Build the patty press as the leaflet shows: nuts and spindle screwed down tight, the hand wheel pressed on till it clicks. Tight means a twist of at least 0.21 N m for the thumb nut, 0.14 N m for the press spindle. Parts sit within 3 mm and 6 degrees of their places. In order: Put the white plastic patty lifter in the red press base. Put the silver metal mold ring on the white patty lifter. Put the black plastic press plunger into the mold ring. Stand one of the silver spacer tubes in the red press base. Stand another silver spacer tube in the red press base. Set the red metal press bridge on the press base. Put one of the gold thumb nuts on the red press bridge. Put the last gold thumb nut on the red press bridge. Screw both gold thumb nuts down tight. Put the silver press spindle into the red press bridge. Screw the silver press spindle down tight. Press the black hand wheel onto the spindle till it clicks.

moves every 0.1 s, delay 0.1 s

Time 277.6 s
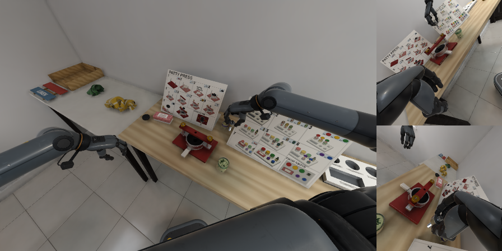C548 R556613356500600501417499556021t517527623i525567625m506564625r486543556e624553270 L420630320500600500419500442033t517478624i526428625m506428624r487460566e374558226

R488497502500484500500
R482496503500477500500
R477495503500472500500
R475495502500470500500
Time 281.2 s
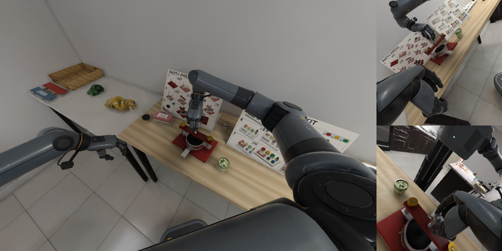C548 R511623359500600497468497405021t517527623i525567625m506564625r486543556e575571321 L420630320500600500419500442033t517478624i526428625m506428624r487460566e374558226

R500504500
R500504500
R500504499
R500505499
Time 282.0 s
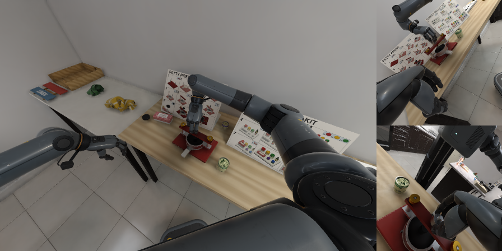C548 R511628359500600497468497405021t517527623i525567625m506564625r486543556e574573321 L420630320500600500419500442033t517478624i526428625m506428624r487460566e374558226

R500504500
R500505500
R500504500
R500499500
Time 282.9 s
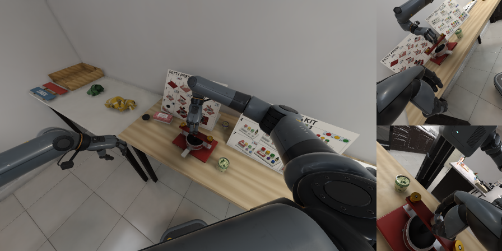C548 R511630359500600497468497405021t517527623i525567625m506564625r486543556e574573321 L420630320500600500419500442033t517478624i526428625m506428624r487460566e374558226

hold
R501500499500518500500t503516495i499491497m500491496
R501500498500535501500t502514496i499492497m500492497
R501500498500541501500t502512497i499493498m500494498
R501500498500541501500i500494498
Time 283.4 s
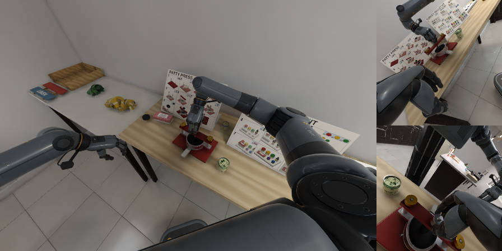C548 R511630359499600498444498417021t517527623i525566624m506563624r486543556e581574318 L420630320500600500419500442033t517478624i526428625m506428624r487460566e374558226

R501500497500541501500t503515496m500493497e537496478
R501500497500542500500
R500500497499542501500
R500500497500541501500t503516496i499493498
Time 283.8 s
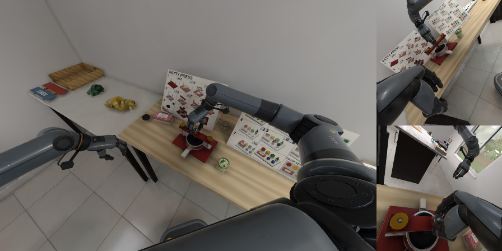C548 R512630359499600499406498466022t516527623i525566624m506564624r486543556e596573308 L420630320500600500419500442033t517478624i526428625m506428624r487460566e374558226

R500500497500541500500m500492497
R499500496500542501500t503517495i499492498
R499500496500541501500
R498500496500541501500
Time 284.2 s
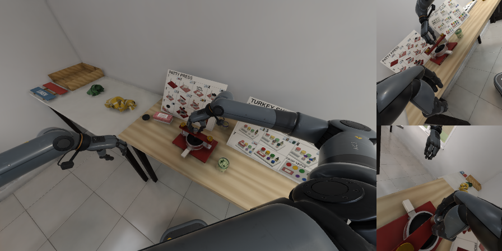C548 R512630359498600500404498528021t516527623i525566624m506564624r486543556e606570300 L420630320500600500419500442033t517478624i526428625m506428624r487460566e374558226

R497500497500541501500
R497499497501542501500
R497499498501542501500
R497499499500542500500
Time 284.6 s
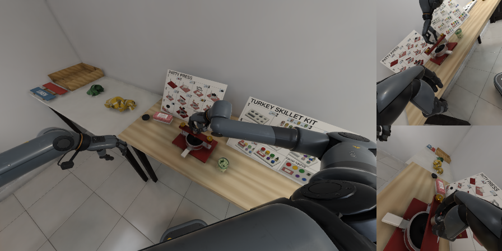C548 R511630359498600501439498579021t516527623i525566624m506564625r486543556e607578295 L419630320500600500419500442033t517478624i526428625m506428624r487460566e373558226

R497499499500542500500t504516496
R497499500501539500500
R497499500501524500500
hold
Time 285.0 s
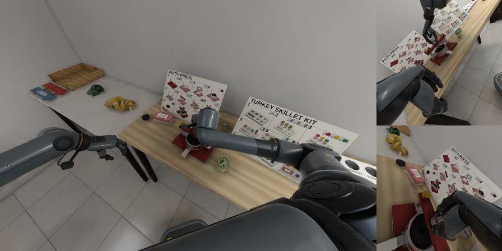C548 R511630359499600502496498600022t516527623i525566624m506564625r486543556e596592297 L419630320500600500419500442033t517478624i526428625m506428624r487460566e374558226

hold
hold
R499499500500500500500t505515496i499493498
hold
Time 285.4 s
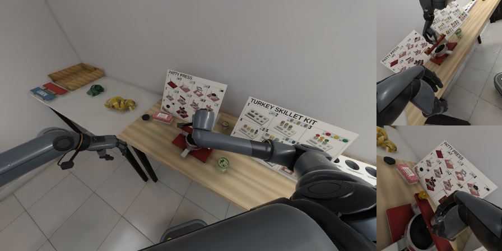C548 R511630359499600503503497600022t516527623i525566624m506564625r486543556e594594297 L419630320500600500419500442033t517478624i526428625m506428624r487460566e373558226

hold
hold
Rt503515496m500493497
R497499500t501507499i500497500m500497499
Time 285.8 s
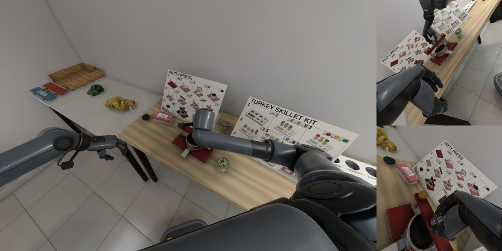C548 R512630359499600503503497600022t518527623i525566624m506563625r486543556e595594297 L419630320500600500419500442033t517478624i526428625m506428624r487460566e373558226

R496498500499500499500t499500500i500501500m500501500
Rt500499500
R497498500499497500500t501499500i500501500m500501500
R497498499499482499500t501498500i500502500m500501500
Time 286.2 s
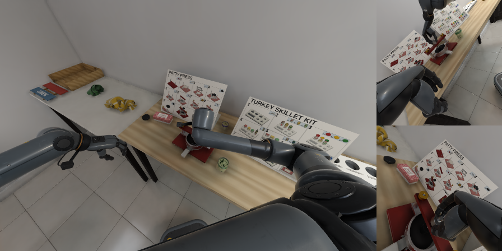C548 R511630359500600502503498600025t516525624i525567624m506566625r486543556e594594298 L419630320500600500419500442033t517478624i526428625m506428624r487460566e373558226

R499499499500467499500t501497500i500504500m500502500
R501500499500460500500t500497500i500502500m500502499
R502500498500458500500t500498500m500502499
R502499499500459500500 L501500500
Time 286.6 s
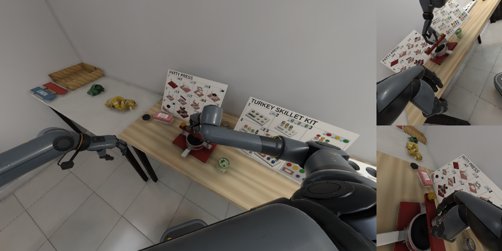C548 R511630359500600500462500593030t518522624i526570624m506568625r486543556e602586296 L420630320500600500419500442033t517478624i526428625m506428624r487460566e374558226

R501499500500459500500
R500500500500458500500m500499500
R501500501499458500500m500502500r500499503
R502500501499459500500i500501500r500498506
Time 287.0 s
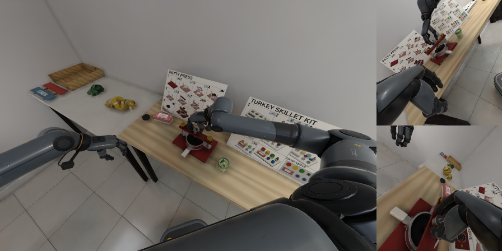C548 R511630358500600501415500552031t517522624i526570624m506569624r486543556e607574297 L420630320500600500419500442033t517478624i526428625m506428624r487460566e374558226

R501499501500459500500r500498507
R500499501500458501500t499500500r500499506
R500499500499458500500i500501500r500499504 L499500500
R500500500499458499500r500500503
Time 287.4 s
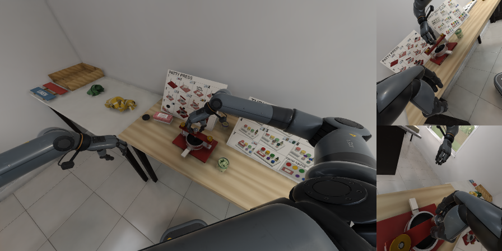C548 R512630359499600501401499485033t517522624i526571624m506571624r487541564e599572307 L420630320500600500419500442033t517478624i526428625m506428624r487460566e374558226

R500499500499458499500r500500502
R500499500499457499500
R500500500500458499500
R500500500500458499500
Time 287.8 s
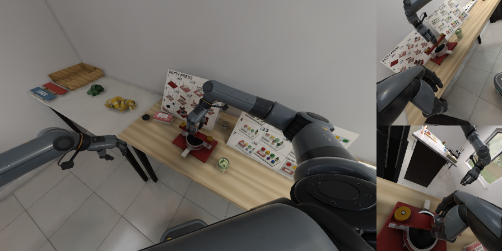C548 R512629359499600500424499435033t517521624i526572624m506571624r487540566e588574314 L420630320500600500419500442033t517478624i526428625m506428624r487460566e374558226

R500500501500461499500
R500500500499476499500e479495510
R501500499499491499500
R501499500
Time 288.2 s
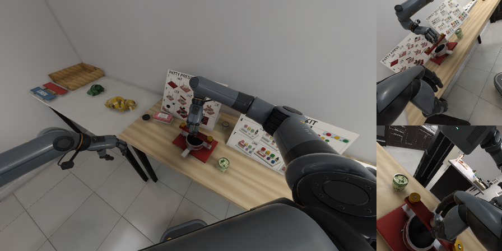C548 R512630359499600499466499406033t517521624i526572624m506571624r487540567e576573320 L420630320500600500419500442033t517478624i526428625m506428624r487460566e374558226

hold
Rt500503500i500498500m500498500
Rt500506500i500496500m500495500
Ri500496500
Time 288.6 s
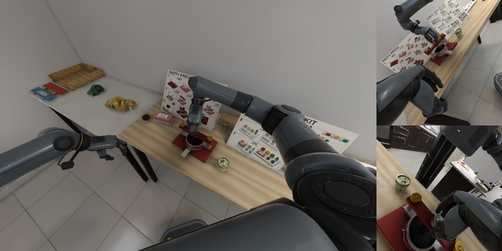C548 R511630359499600499467499405031t517523624i526571624m506570624r487540567e575573320 L419630320500600500419500442033t517478624i526428625m506428624r487460566e374558226

Rt500505500i500496500m500495500
Rt500501500i500501500m500501500
Rt501512497i500495499m500496498r500500499
Rt502523493i499490497m500490496r500500497
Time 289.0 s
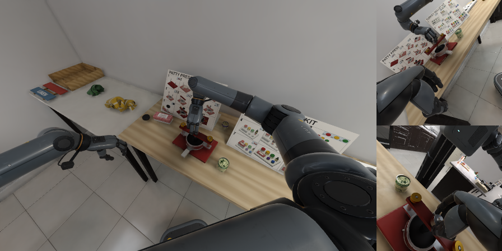C548 R512630359500600499467499405024t516526624i525568624m506567624r487540566e575573320 L420630320500600500419500442033t517478624i526428625m506428624r487460566e374558226

Rt503527490i499487496m500487495
Rt503525491i499489497m500489496r500500497
Rt503524492i499488497m500488496r500500497
R500499498500512500500t503523492i499489497m500489496
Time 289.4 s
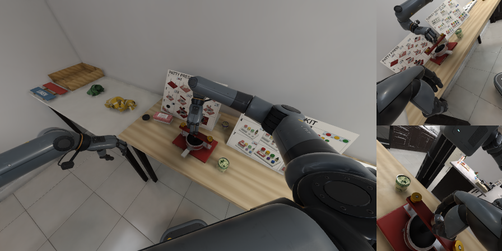C548 R512630359500600499467499405021t516528623i525566624m506566624r487541563e575573320 L420630320500600500419500442033t517478624i526428625m506428624r487460566e374558226

R499500498500529500500t503522493r500500497
R499500498500539500500t503520494i499491498m500491497r500500497
R499500498500542500500t502519494i499492498m500492497
R499500498500542501500t502517495i499493498m500493498r500501498e536497479
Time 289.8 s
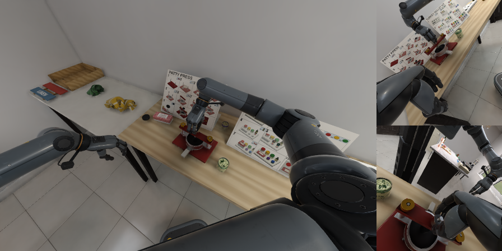C548 R511630359500600499430499429021t517528623i525566624m506565624r487541559e583574316 L419630320500600500419500442033t517478624i526428625m506428624r487460566e374558226

R498500498500541501500t502516495r500501498
R498500498500541500500t502516496
R498500498500542500500i500494499m500494498r500501499
R498500498501542501500t503517496
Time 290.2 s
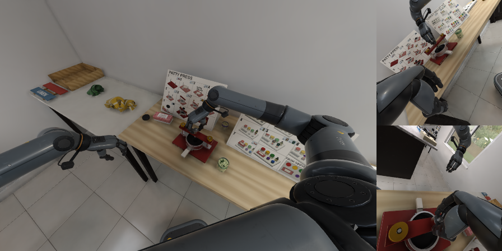C548 R511630359500600499401500484022t516527623i525565624m506565624r487542557e598572307 L419630320500600500419500442033t517478624i526428625m506428624r487460566e374558226

R498500498501542501500
R498500498500541501500
R497500499500541501500t503515496i500495498
R497500499500541501500t503514496m500494498
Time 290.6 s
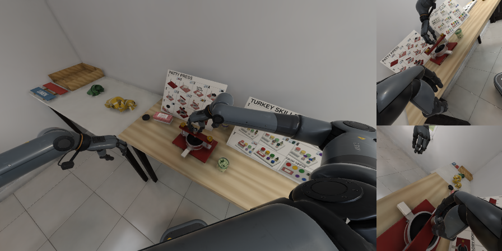C548 R511630359500600500411500545022t516527624i525566625m506565624r487542557e606570300 L419630320500600500419500442033t517478624i526428625m506428624r487460566e374558226

R497500499501542501500m500495498
R497500499501542500500t503515496m500494498
R497499500500541500500t504517495i500494498m500493497
R497499500500541500500t504519495i499492498m500491497
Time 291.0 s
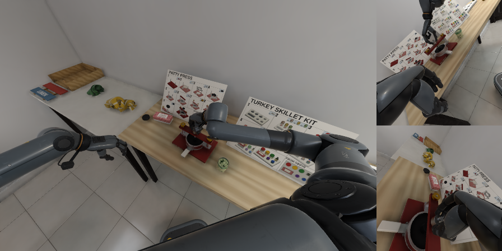C548 R511630359500600500455500589022t516527623i525566624m506566624r487542557e605580296 L419630320500600500419500442033t517478624i526428625m506428624r487460566e373558226

R498499500501542500500t504520494
R498499500501530500500
hold
Rt504519495
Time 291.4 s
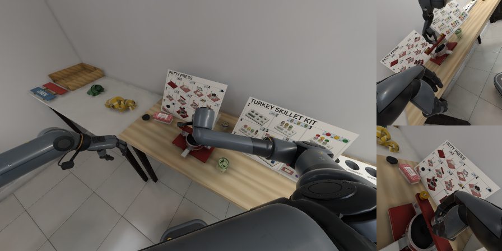C548 R511630359499600501503499600022t516528623i525566624m506566624r487542557e595592299 L420630320500600500419500442033t517478624i526428625m506428624r487460566e374558226

hold
hold
R498499500500501499500t502509498i500496499m500496499
Rt499500500i500499500m500499500
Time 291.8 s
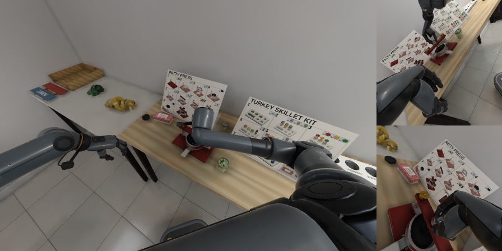C548 R511630359500600501504499600022t516528624i525566624m506566624r487542557e594592299 L419630320500600500419500442033t517478624i526428625m506428624r487460566e374558226

R498499500500500500500t500499500i500501500m500501500
R498499500500496500500t500499500i500502500m500502500
R499499500500482500500t501499500i500503500m500502500e515487497
R500500499500467500500t501498500i500503500m500502500
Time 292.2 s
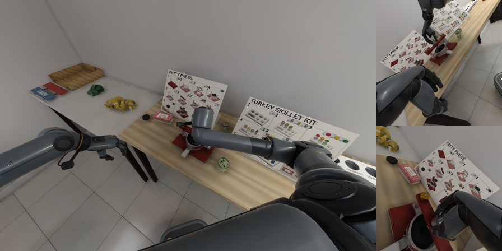C548 R511630359500600500498500600026t515525624i525567624m506568625r487542557e595592299 L420630320500600500419500442033t517478624i526428625m506428624r487460566e374558226

R501500499500460500500t500497499m500503499
R502500499500458500500 L501499500
R502500500500458500500t500498500i500501500m500501500r500499503
R501499501500458500500i500501500r500499505
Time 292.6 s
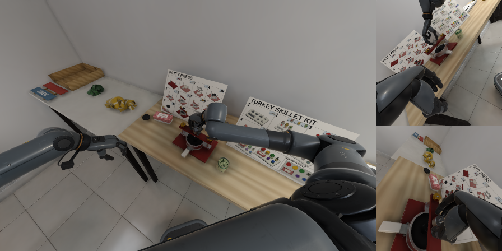C548 R511630358500600500442500581032t516522623i526570624m506571624r487542557e604581297 L419630320500600500419500442033t517478624i526428625m506428624r487460566e374558226

R501499500500458501500i500501500r500498506
R502500501500459501500t501500500i500501500r500499506
R502500501500459500500r500499505
R501499501500458500500r500500503
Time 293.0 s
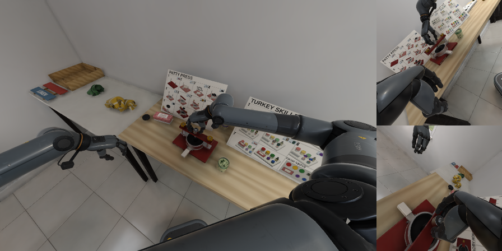C548 R511630359500600500405500532033t516522623i526571624m506571625r487540564e607569300 L420630320500600500419500442033t517478624i526428625m506428624r487460566e374558226

R499499501500458500500m500501500
R499499501500458500500
R500499501499457500500
R500499500499457500500
